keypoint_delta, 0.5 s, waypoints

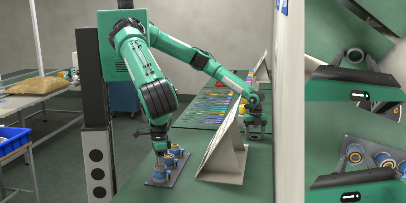R 2 617 1259, -1 100 0, -14 -1 99, 55. L 510 667 1658, 0 100 0, 100 0 4, 71. Base. Camera 684, -1 26 97, 100 5 0

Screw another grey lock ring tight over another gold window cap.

R500501499434499543566500462 L500500500 B500500500
